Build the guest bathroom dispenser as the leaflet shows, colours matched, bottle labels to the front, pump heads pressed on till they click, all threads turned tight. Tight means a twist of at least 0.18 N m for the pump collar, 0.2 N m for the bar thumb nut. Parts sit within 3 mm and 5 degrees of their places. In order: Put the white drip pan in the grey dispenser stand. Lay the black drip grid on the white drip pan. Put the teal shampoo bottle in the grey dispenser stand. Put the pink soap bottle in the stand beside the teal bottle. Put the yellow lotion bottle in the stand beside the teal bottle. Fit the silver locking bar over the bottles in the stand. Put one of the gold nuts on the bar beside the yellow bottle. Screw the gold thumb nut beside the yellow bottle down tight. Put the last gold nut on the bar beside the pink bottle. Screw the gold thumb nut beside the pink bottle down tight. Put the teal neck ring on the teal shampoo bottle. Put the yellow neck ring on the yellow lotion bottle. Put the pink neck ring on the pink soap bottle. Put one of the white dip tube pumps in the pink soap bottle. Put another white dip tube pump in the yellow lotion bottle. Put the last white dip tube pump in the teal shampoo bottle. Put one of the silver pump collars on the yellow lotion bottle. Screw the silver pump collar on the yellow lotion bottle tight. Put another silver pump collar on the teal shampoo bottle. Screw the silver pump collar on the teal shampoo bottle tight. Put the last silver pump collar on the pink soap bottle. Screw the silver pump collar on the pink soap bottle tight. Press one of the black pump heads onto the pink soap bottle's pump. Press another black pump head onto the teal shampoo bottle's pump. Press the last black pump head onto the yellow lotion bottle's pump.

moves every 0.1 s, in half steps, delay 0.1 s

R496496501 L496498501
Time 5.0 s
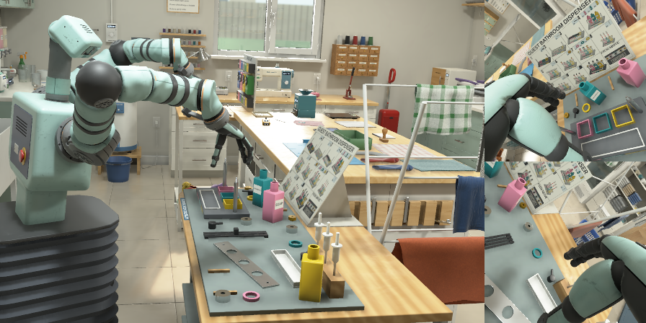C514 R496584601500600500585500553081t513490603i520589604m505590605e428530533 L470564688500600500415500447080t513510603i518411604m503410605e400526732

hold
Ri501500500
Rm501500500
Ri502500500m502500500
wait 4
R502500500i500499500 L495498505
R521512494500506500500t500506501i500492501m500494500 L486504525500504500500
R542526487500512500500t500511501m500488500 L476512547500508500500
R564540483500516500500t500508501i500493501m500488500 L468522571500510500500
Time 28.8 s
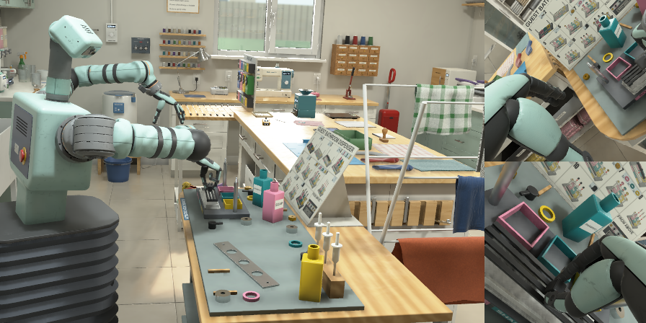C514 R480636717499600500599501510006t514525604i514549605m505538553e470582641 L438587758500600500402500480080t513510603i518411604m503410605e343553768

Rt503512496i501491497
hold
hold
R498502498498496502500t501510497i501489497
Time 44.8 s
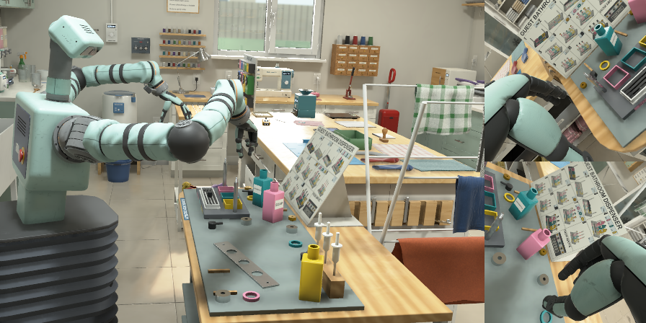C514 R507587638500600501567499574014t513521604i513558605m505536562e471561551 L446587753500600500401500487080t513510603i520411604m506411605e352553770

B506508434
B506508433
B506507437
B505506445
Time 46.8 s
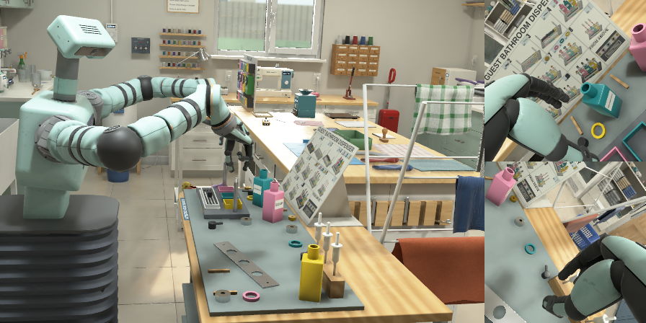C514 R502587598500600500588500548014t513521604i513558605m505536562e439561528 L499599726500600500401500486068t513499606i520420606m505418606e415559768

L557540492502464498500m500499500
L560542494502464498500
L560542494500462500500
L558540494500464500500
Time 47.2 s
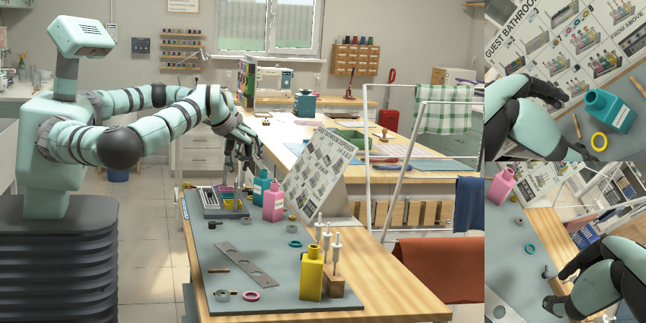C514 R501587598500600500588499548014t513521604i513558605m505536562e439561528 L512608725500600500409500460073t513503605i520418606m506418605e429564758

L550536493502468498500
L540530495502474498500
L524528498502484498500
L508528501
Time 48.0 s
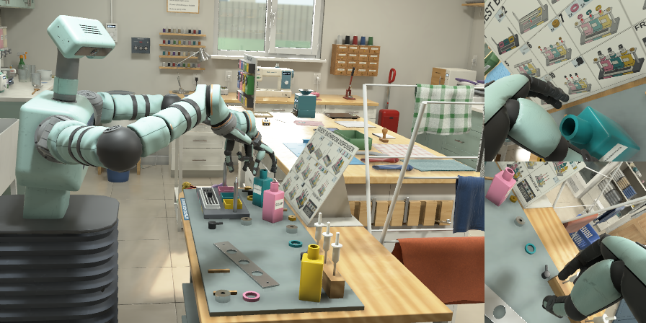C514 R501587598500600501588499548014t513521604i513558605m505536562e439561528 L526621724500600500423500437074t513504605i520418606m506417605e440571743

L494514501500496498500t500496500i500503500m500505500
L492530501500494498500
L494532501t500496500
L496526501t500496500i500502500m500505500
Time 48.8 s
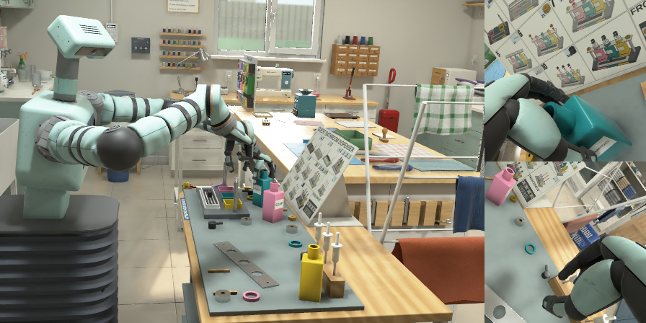C514 R502587598500600501588499548014t513521604i513558605m505536562e439561528 L525629724500600500424500435059t513496605i520423606m505427605e440575743

Lm500505500
Lt500497500i500502500m500505500
Lt500497500i500502500m500505500
Lt500496500m500502500
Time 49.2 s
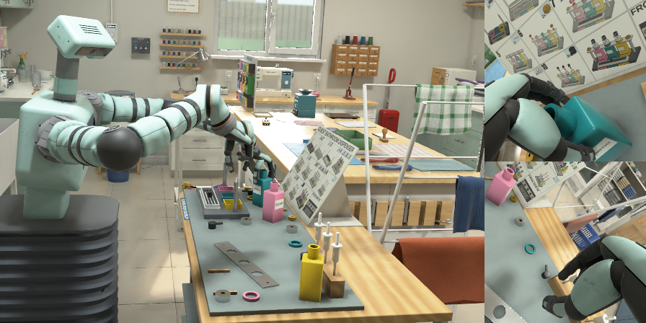C514 R502587598500600501588499548014t513521604i513558605m505536562e439561528 L525629724500600500424500435052t513493605i520425606m505432606e440575743

Lt500501500i500502500m500500499
Li500502500
hold
Li500502499
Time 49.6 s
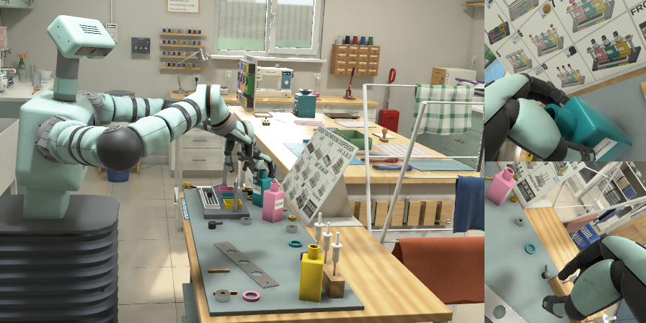C514 R502587598500600501588499548014t513521604i513558605m505536562e439561528 L525629724500600500424500435052t513494605i519427606m505432605e440575743

Li501503500
Li501503500
Li500505500
L498494500
L498480500i500505500
L496468501i500505500m500500501
L496464501t500501500i500502500
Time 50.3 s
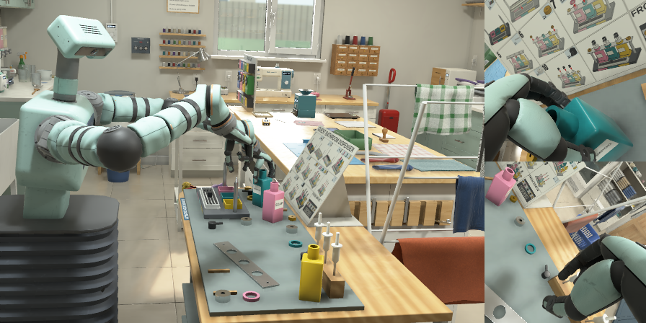C514 R502587598500600501588499548014t513521604i513558605m505536562e439561528 L525627723500600500424500435049t513494605i520433605m505432605e440574743

L496466501t500493500i500502500m500503500
L498478500t501484499i499505499m500506499
L498490500t501478498i499508499m500509498
Lt501481498i499509498
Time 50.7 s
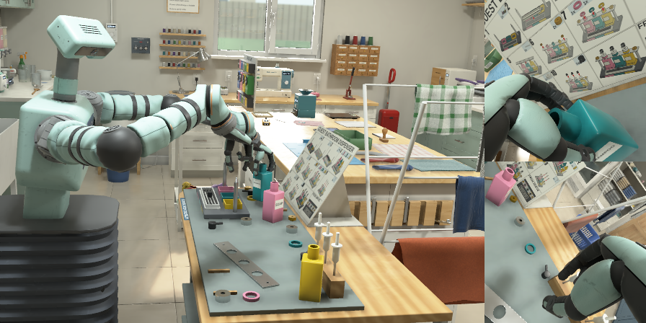C514 R501587598500600501588499548014t513521604i513558605m505536562e439561528 L525621724501600500424501435046t513493605i520434606m505433605e440571744

Lt501480497i499512498m500511498
L494496501500502500500
L482488499500508500500e492488514
L467480498500514500500
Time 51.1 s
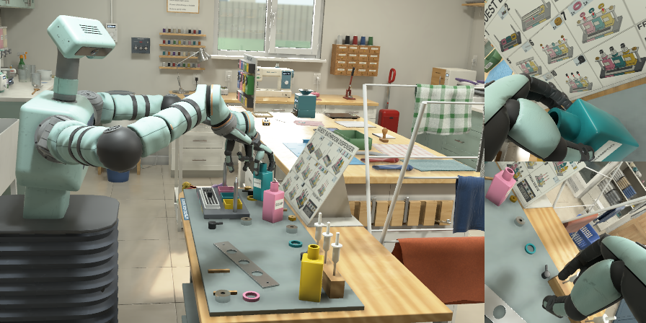C514 R502587598500600501588499548014t513521604i513558605m505536562e439561528 L525621724500600500424501435045t513492605i520435605m506434605e440571744

L453474496500522502500
L444470495501528504500
L440472496501530504500
L438476495501532504500
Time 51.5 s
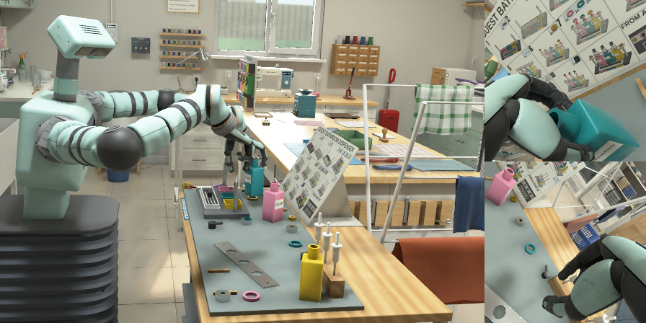C514 R501587598500600501588499548014t513521604i513558605m505536562e439561528 L516617722500600501415500448045t513492605i520435605m506435605e434567753

L438482495501532504500
L440488494501530504500
L448494495499526504500
L459500497498522502500
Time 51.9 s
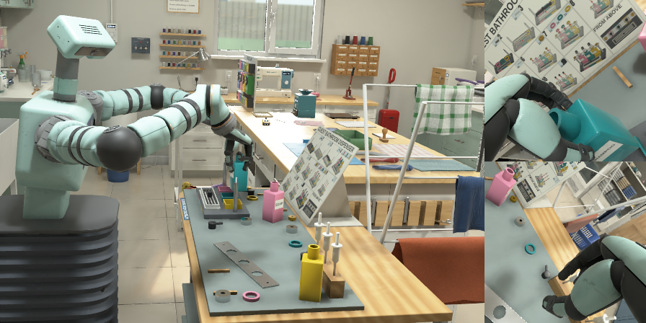C514 R501587598500600501588499548014t513521604i513558605m505536562e439561528 L501613721498600502404499472045t513492605i520435605m506435605e422564764

L475510498500514502500
L490518500
L496512501
hold
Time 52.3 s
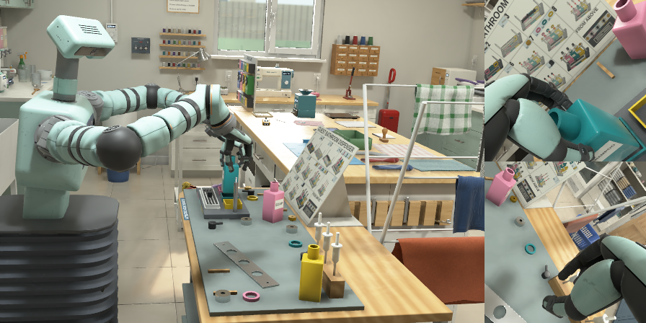C514 R501587598500600501588499548014t513521604i513558605m505536562e439561528 L497616720497600503402498480045t513492605i520435605m506435605e420565765

hold
hold
hold
L497500496504500497500
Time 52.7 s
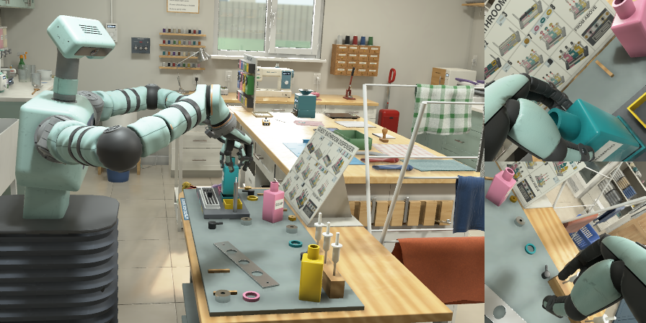C514 R501587598500600501588499548014t513521604i513558605m505536562e439561528 L497616720497600502402498480045t513492605i520435605m506435605e420566765

L497504494507502495500
L497508496507502495500
L496512501
L496518501
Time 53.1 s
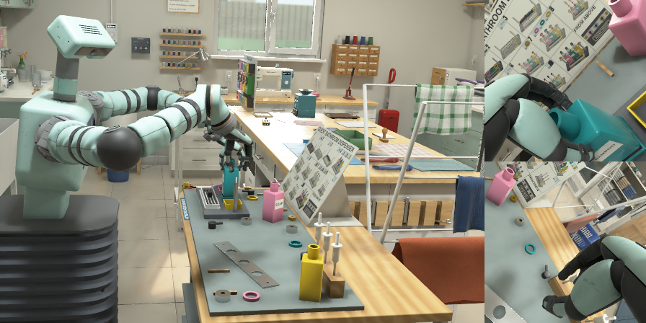C514 R502587598500600501588499548014t513521604i513558605m505536562e439561528 L497618720500600507402501481045t513492605i520435605m506435605e421567765

L498520500
L498514500
L498506500
hold
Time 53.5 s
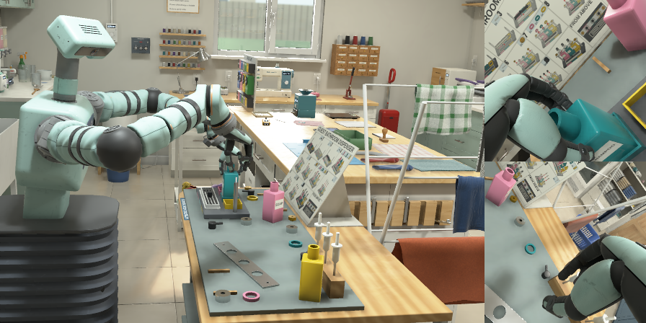C514 R502587598500600501588499548014t513521604i513558605m505536562e439561528 L497622720500600507402501481045t513492605i520435605m506435605e421569765

hold
Lt502484498i499508499m499507498
Lt500495500i500503500m500502500
Lt500501500i500499500m500499500
Lt500501500i500499500
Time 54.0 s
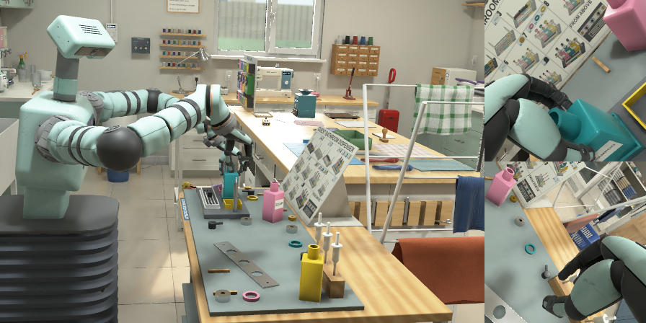C514 R502587598500600501588499548014t513521604i513558605m505536562e439561528 L497622720500600507402501481047t513494605i520435606m506434606e421569765

Lt500501500i500498500m500498500
Lt500502500i500498500m500498500
Lt500505500i500493500m500493500
Lt500511500i500487500m500487500
Li500486500m500486500
Lt500505500
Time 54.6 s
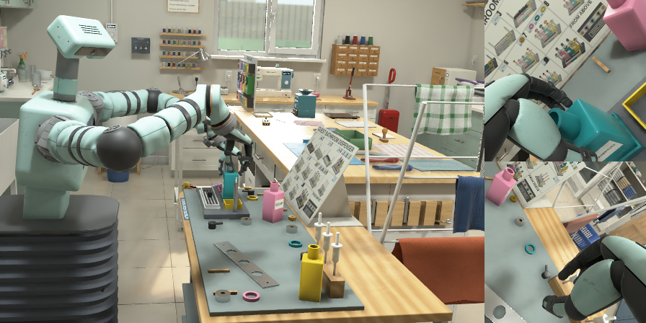C514 R502587598500600501588499548014t513521604i513558605m505536562e439561528 L497622720500600507402501481060t513499605i520427606m506427606e421569765

hold
hold
L498494500
L498476500
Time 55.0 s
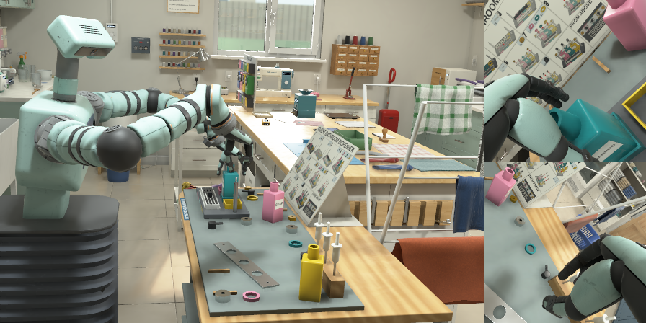C514 R502587598500600501588499548014t513521604i513558605m505536562e439561528 L497622720500600507402501481075t513505605i520417606m506417606e421569765

L500456498
L508450488500494500500
L522454476498488498500
L544476452498478498500
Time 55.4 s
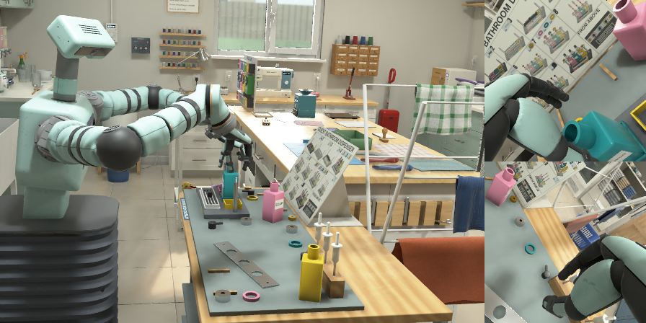C514 R501587598500600500588499548014t513521604i513558605m505536562e439561528 L499614718500600506403501478075t513505605i520417606m506417606e422566764

L563496432498468498500
L572508424496464499500
L572512423495464497500
L570512423497464496500
